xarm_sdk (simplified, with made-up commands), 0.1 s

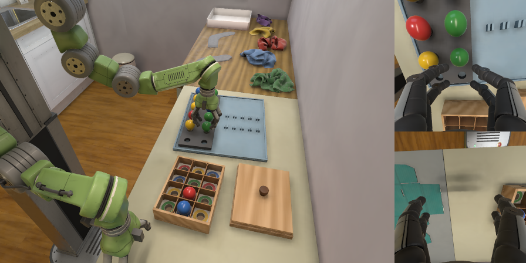R 459 -293 148, 0 0 -100, 0 100 0, 126, tips 18 -74 147, 18 74 147, -18 74 147, -18 -74 147. L 530 293 104, -1 -1 -100, 100 -6 -1, 42, tips 19 29 146, 18 -29 147, -18 -29 147, -18 29 147. Base. Camera 679 -494 784, -17 72 -67, 97 23 0
right.set_servo_cartesian([459.2, -293.1, 147.7, 179.9, -0.1, 180.0])
right.set_gripper_position(850)
right.move_thumb(18.4, -73.8, 146.7)
right.move_index(18.4, 73.6, 146.7)
right.move_middle(-18.4, 73.6, 146.7)
right.move_ring(-18.4, -73.6, 146.7)
left.set_servo_cartesian([529.9, 293.1, 104.4, -179.6, 0.4, 86.5])
left.set_gripper_position(285)
left.move_thumb(18.6, 29.2, 146.3)
left.move_index(18.4, -29.0, 146.5)
left.move_middle(-18.4, -28.8, 146.6)
left.move_ring(-18.4, 28.9, 146.5)
base.move(0.0, 0.0, 0.0)

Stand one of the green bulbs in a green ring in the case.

right.set_servo_cartesian([459.3, -293.1, 147.6, 180.0, 0.0, 180.0])
left.set_servo_cartesian([530.0, 317.4, 103.5, -179.6, 0.1, 86.5])
left.set_gripper_position(282)
left.move_index(18.4, -28.5, 146.6)
left.move_middle(-18.4, -28.7, 146.7)
left.move_ring(-18.4, 28.8, 146.6)
